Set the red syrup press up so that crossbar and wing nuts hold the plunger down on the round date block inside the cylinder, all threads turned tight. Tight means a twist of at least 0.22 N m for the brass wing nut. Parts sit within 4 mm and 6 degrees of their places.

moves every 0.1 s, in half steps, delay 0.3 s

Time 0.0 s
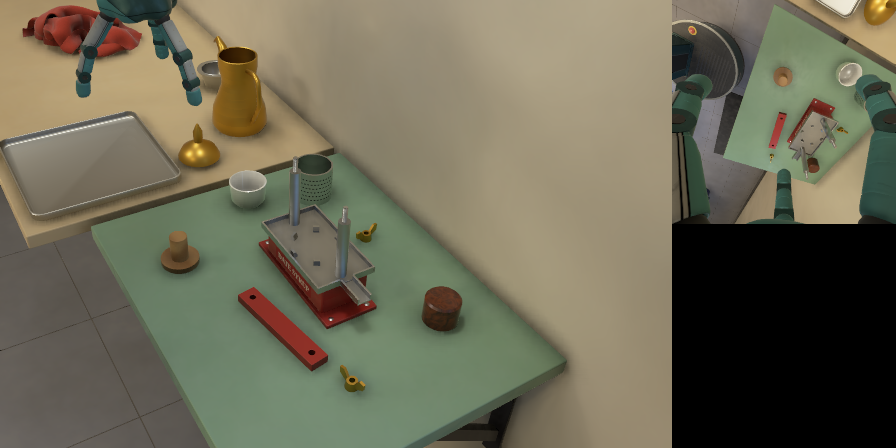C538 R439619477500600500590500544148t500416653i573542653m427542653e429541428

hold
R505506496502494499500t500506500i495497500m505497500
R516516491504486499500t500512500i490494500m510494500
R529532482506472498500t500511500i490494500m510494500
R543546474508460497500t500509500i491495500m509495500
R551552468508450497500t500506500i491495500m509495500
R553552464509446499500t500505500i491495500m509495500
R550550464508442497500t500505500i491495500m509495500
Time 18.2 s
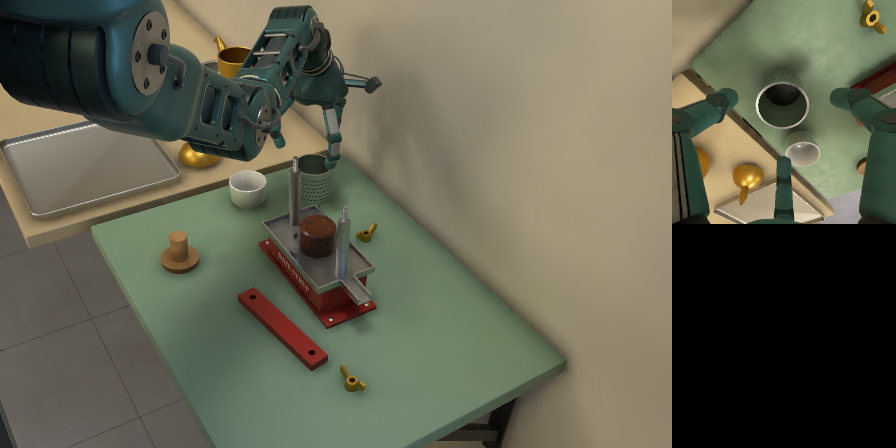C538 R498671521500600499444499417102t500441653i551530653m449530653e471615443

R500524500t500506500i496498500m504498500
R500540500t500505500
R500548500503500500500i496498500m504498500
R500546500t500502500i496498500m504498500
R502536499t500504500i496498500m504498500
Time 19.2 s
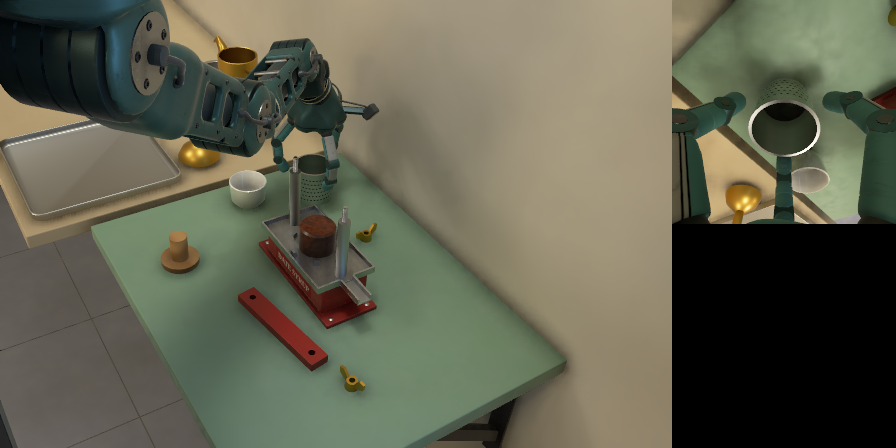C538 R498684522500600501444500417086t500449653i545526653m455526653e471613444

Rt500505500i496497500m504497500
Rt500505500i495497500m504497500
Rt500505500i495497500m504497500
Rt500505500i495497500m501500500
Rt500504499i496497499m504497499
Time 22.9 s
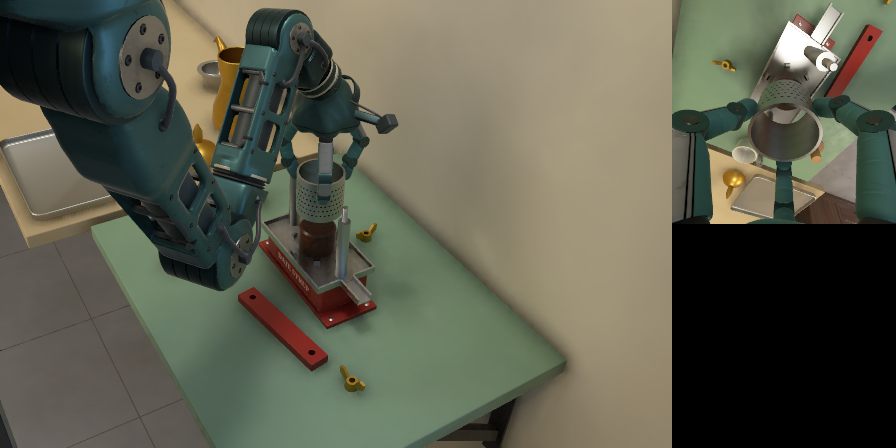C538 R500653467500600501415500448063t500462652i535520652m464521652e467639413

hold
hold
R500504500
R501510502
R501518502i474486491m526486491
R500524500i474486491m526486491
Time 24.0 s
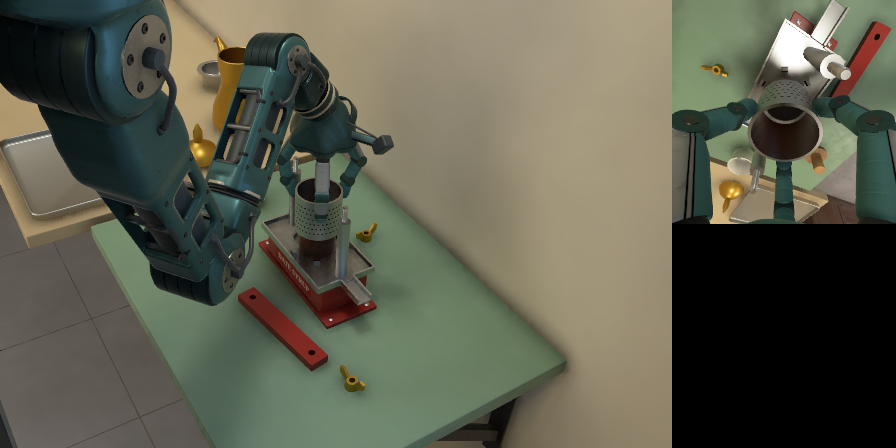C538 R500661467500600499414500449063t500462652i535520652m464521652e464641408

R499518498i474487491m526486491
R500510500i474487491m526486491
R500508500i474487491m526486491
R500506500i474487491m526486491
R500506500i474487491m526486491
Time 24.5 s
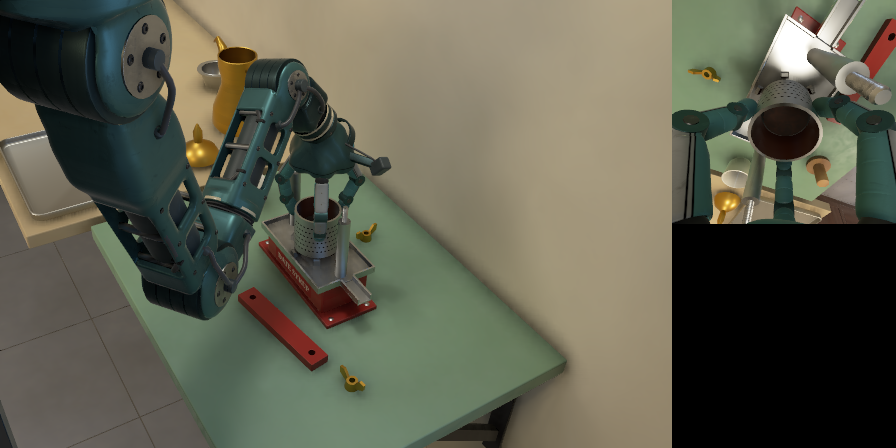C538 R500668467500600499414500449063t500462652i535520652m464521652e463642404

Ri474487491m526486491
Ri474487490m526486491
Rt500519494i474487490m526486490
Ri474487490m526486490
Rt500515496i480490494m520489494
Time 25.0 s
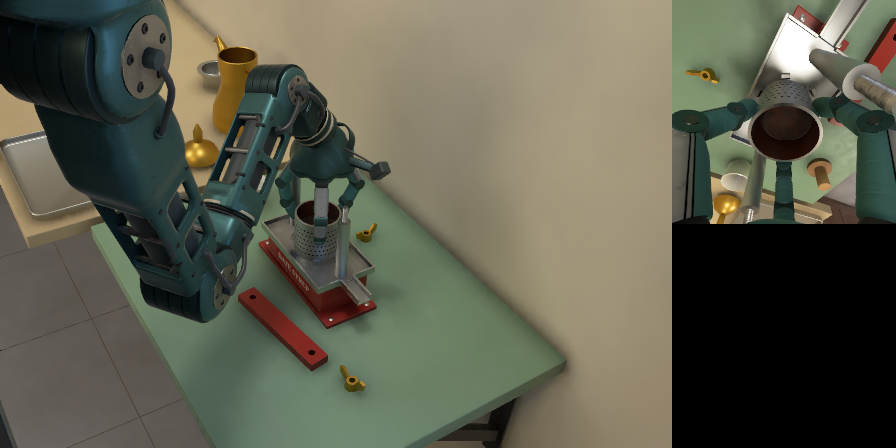C538 R500670467500600500414500449063t500462652i535520652m464521652e463643404

Rt500505499i493496499m507496499
R502498499t500499500i501500500m499500500
Rt500499500m499501500
Rt500499500i501501500m499501500
Rt500498500i501501500m498501500
Rt500494500i504503500m495503500
Rt500488500i509505500m491505500
R499498498m493504500
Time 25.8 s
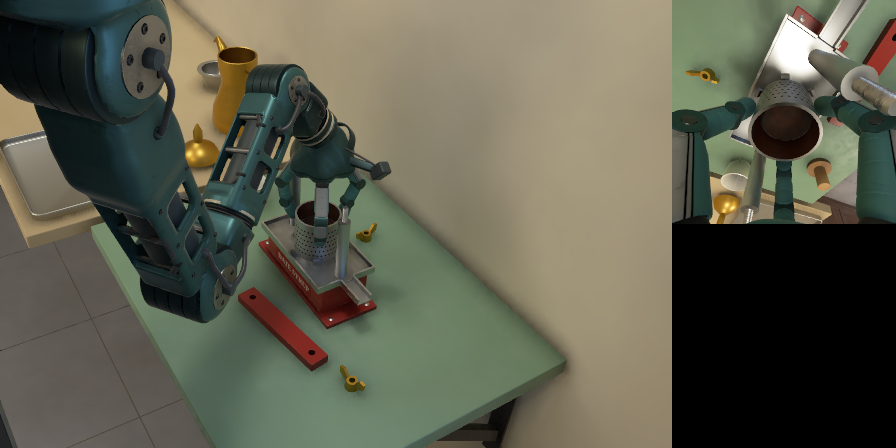C538 R500670467500600499414500449068t500459652i537521653m462522652e463643404

R499484498
R495466496
R480440490
R457430479501500502500
R428452466
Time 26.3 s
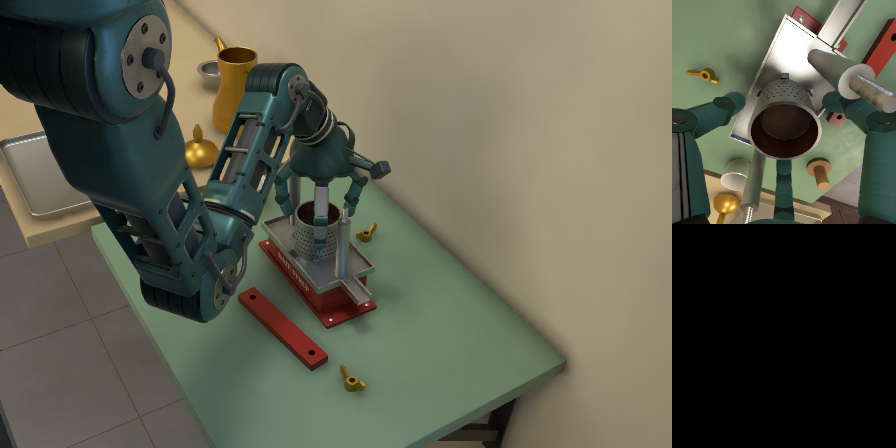C538 R500669467500600499414500449088t500448652i545526653m455526652e463643404

R406488459
R393516472
R389528494
R390534518
R396538534
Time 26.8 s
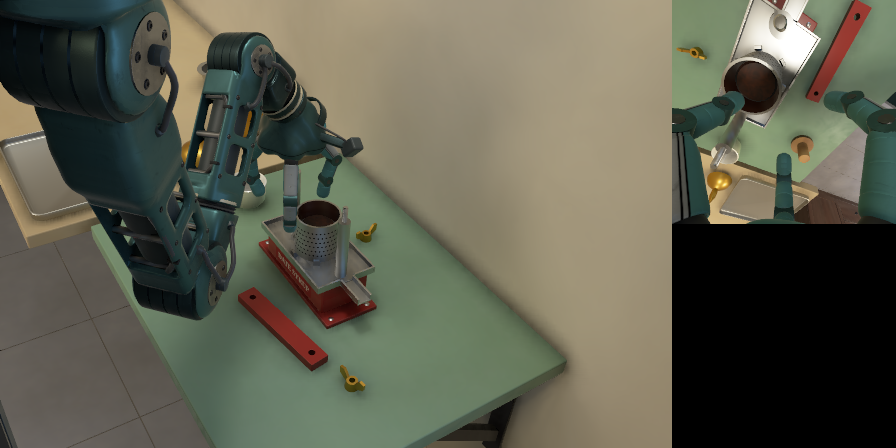C538 R487657461500600500414500449089t500447652i546527653m454526652e459643403

R400538546
R405540547
R421538540
R439536532
R464530519
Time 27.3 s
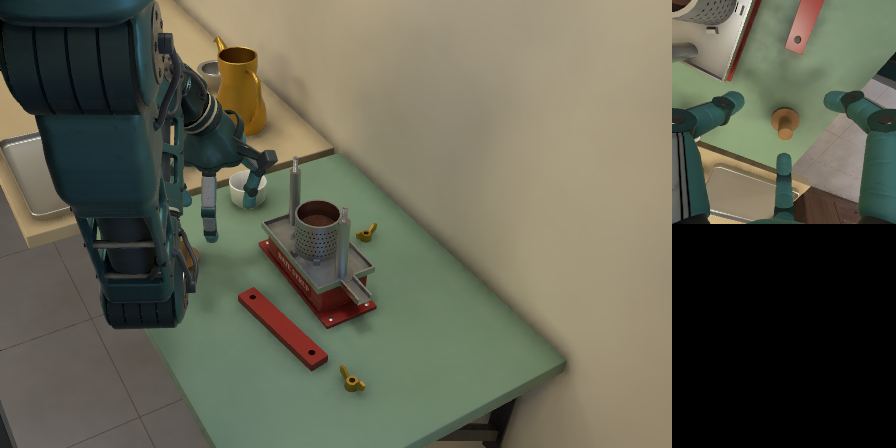C538 R459666465500600500414500449089t500447652i546527653m454526652e450644401

R484520509
R497510502
hold
hold
hold
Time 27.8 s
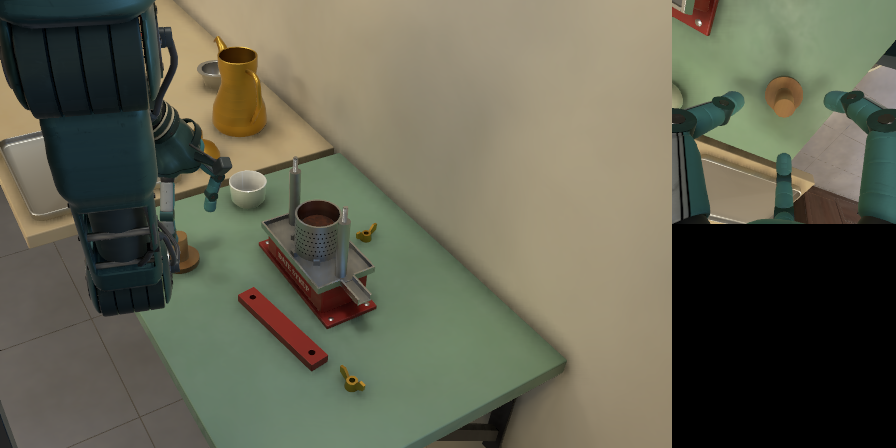C538 R446674472500600500414500449089t500447652i546527653m454526652e446643405

R500510500t500506500i495497500m505497500
R502522499502498499500t500511500i490495500m510494500
R500538497t500512500i490494500m510494500
R499546498t500512500i490494500m510494500
R500544500t500512500i489494500m510494500
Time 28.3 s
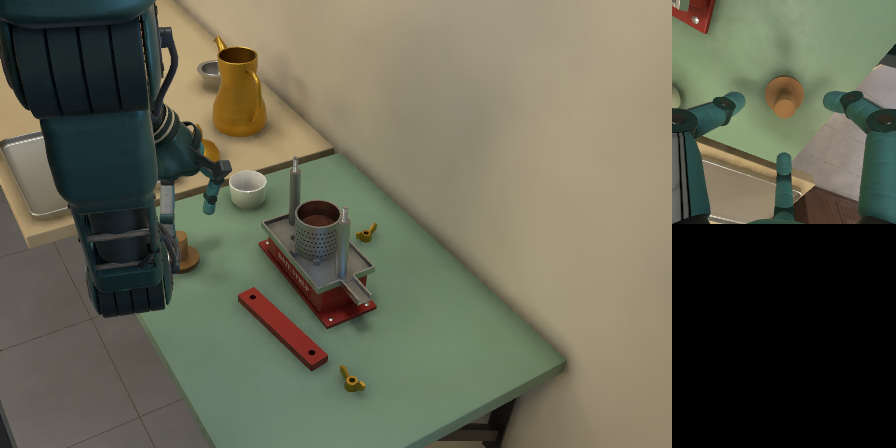C538 R446676472500600500414500449084t500450652i544525653m456525652e446643404

R500534500t500512500i489494500m510494500
R500522500t500512500i489494500m510494500
R500514500t500512500i489494500m510494500
Rt500512500i489493500m510494500
Rt500507500i490494500m511494500
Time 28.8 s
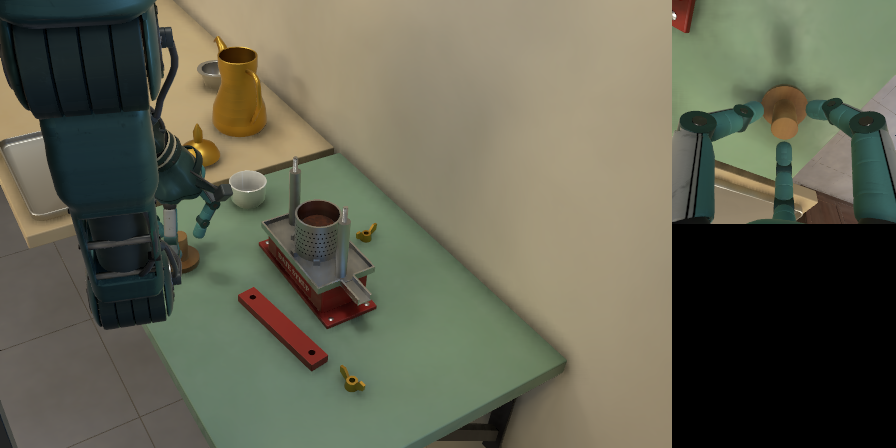C538 R446686472500600500415500448047t500470652i528516653m472516652e447644401

Rt500505500i494497499m505497500
Rt500505498i493496496m506497497
Rt500515492i481489488m517490489
Rt500523487i471483480m528484481
Rt500525485i469482477m530483478
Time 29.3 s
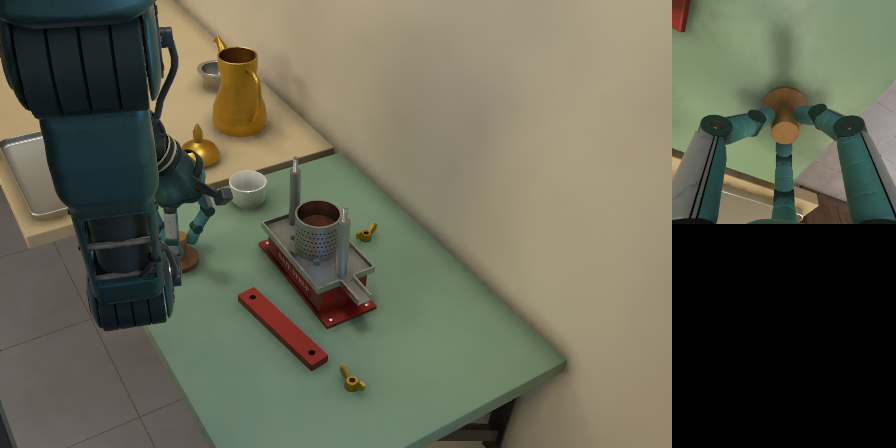C538 R446687472500600501415500448024t500481653i518510654m481511654e447644401

Rt500524486
hold
hold
R500496500m529483480
R500488500e500488500
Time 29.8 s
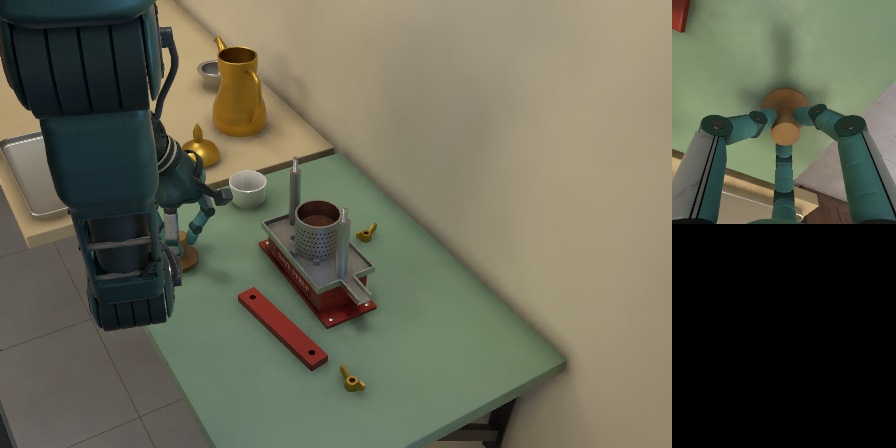C538 R446687472500600501415500448021t500483652i517510652m483510652e447644400

R500474500e500472500
R500460500e500458500
R499448498e500454500
R502442499e500454503
R500448500e500456503
R500454500e500456503
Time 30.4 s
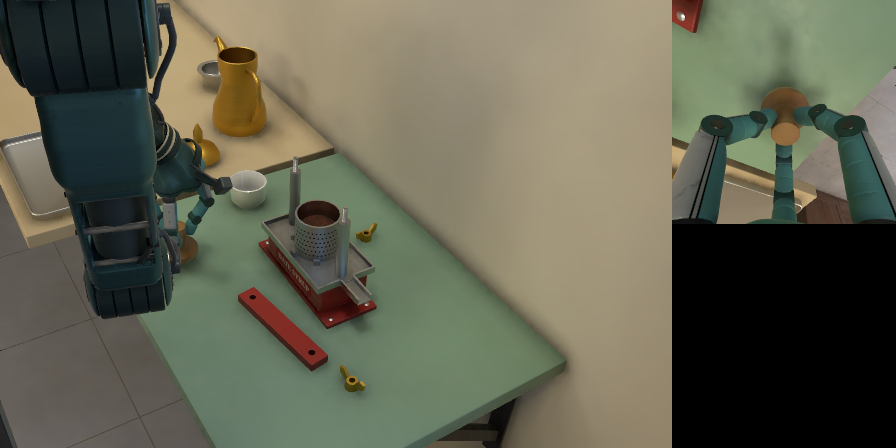C538 R446681472500600501415500448021t500483652i517510652m483510652e447639401

R500456500e500456500
R502458499e500456500
R502458499e500456500
R499456498e500456500
R500456500e500456500
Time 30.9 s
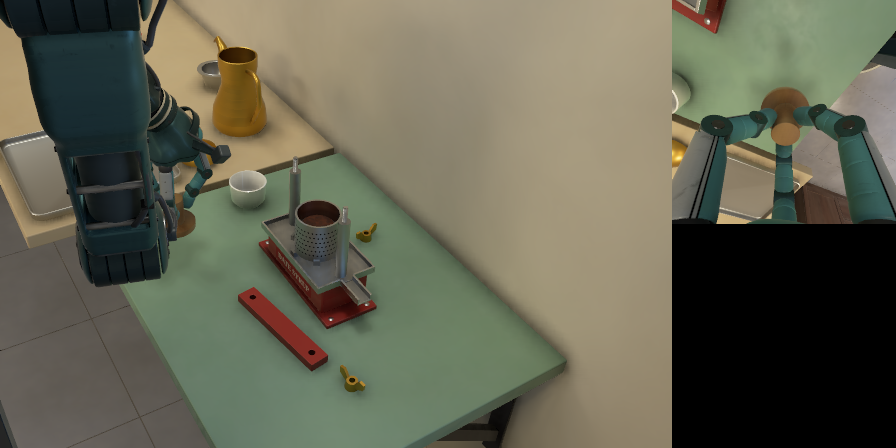C538 R446668472500600501415500448021t500483652i517510652m483510652e447628401

R500456500e500456500
R502458499e500456500
R500462500e500456500
R500472500e500460497
R500486500e500476497
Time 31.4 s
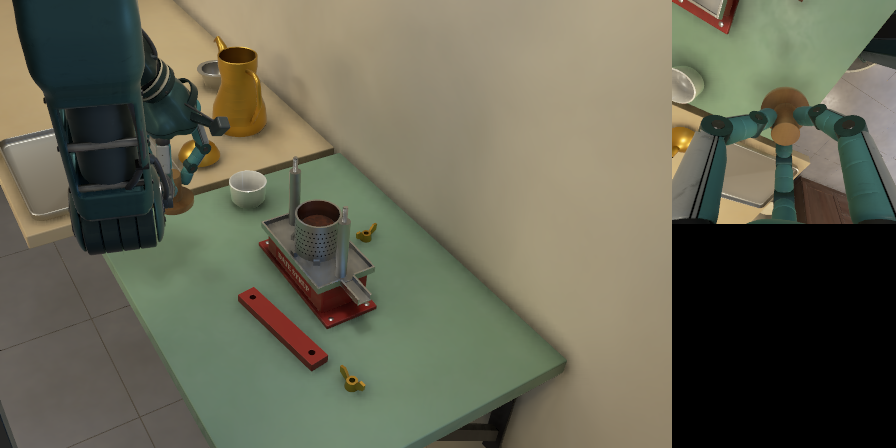C538 R446657472500600501415500448021t500483652i517510652m483510652e447617401

hold
hold
hold
hold
R515496497
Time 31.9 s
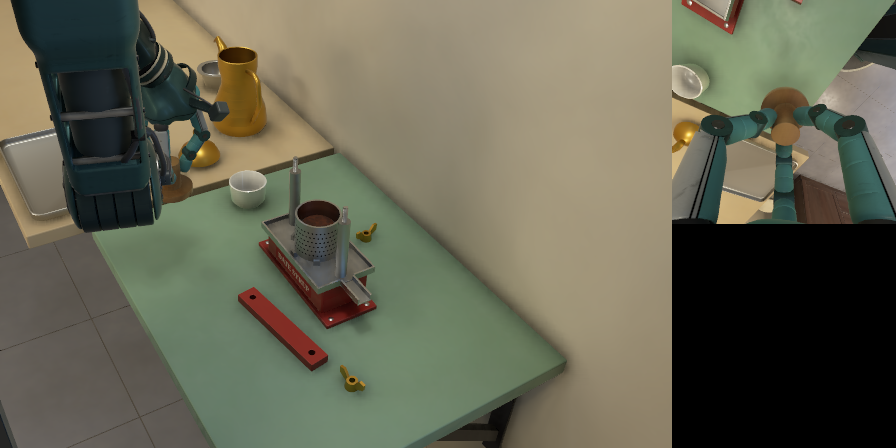C538 R446652472500600501415500448021t500483652i517510652m483510652e447609400

R535496494
R566498492500502500500
R587498491500504500500
R602496490500504500500
R608496488
R608496488499504498500
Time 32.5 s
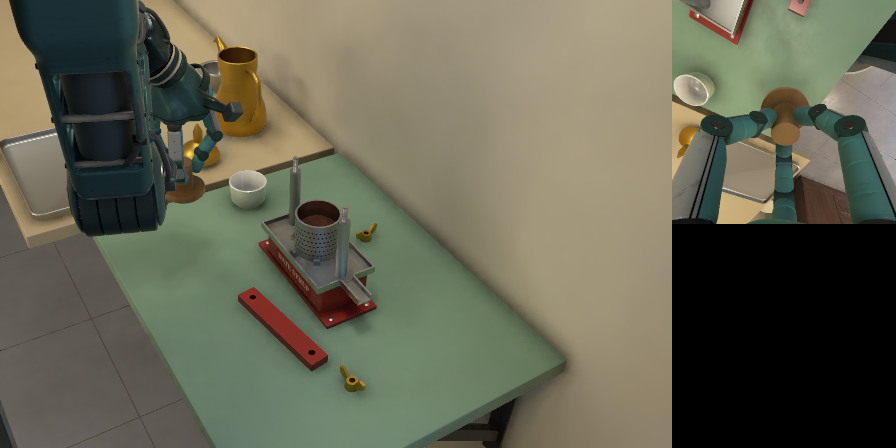C538 R452652472500600500414500448021t500483652i517510652m483510652e449610399

R608498488
R606498489499504498500
R601500489
R585502490502502499500
R567504493502502499500
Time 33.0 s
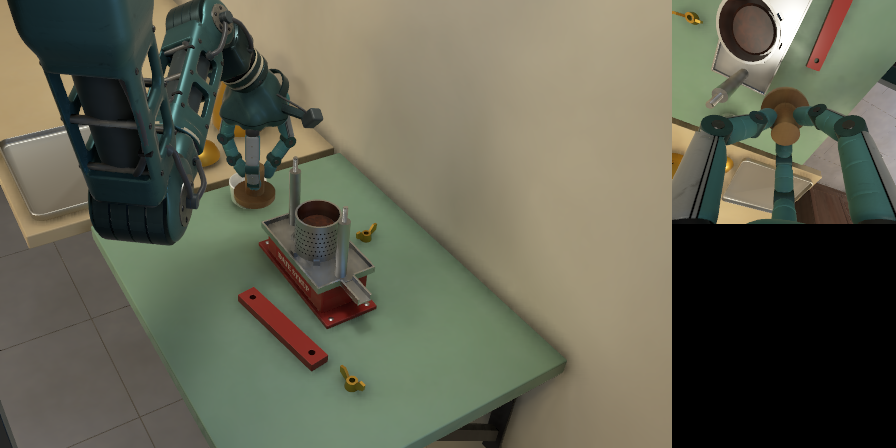C538 R479651469500600500413500451021t500483652i517510652m483510652e455610397

R542504497
R522504499
R507504500
hold
R500500497
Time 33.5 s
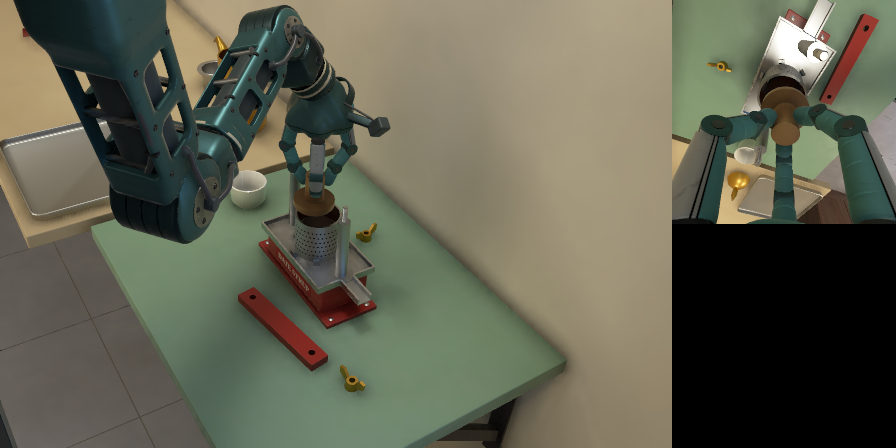C538 R499652467500600500412500453021t500483652i517510652m483510652e460609399

hold
hold
R500498500
R500502500
R498506501
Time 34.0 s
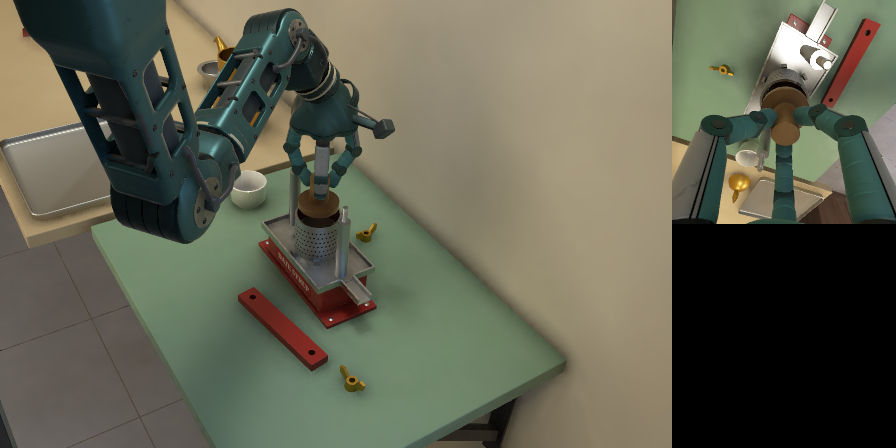C538 R500653467500600500412500453021t500483652i517510652m483510652e460609398

R500512500
R500514500
R500516500
R500518500
R500518500
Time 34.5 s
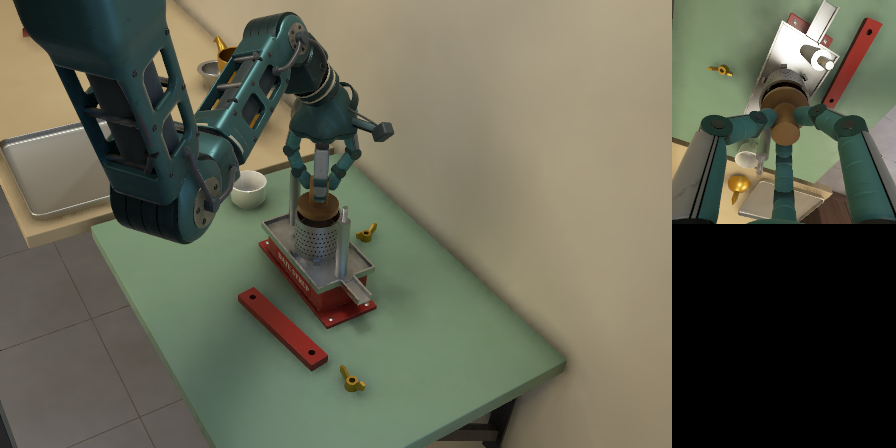C538 R500654467500600500412500453021t500483652i517510652m483510652e460609398

R500520500
R499520498
R500522497
R500524497
R500526497
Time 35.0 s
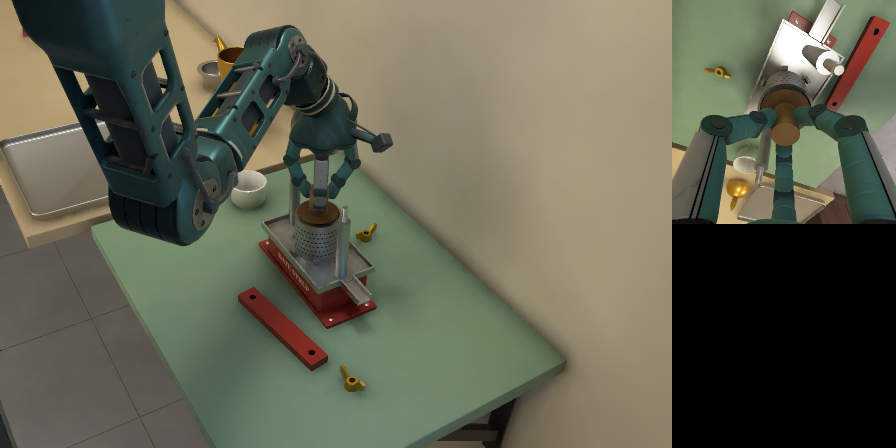C538 R500659467500600500412500453021t500483652i517510652m483510652e460609398

R499522498
hold
R500508497
R500502497
R500498497
